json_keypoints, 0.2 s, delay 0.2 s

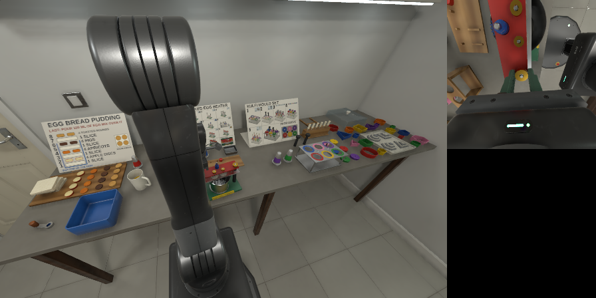R 379 -44 148, 0 0 -100, -99 -13 0, 27. Base. Camera -88 -23 685, 74 -20 -65, -27 -96 0
{"arm": {"points": [379.2, -44.6, 268.2, 401.9, -41.5, 148.1, 355.4, -47.4, 148.3]}, "base": [0.0, 0.0, 0.000]}

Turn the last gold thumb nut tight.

{"arm": {"points": [378.6, -43.7, 268.8, 391.7, -56.3, 148.8, 364.0, -31.2, 148.9]}}
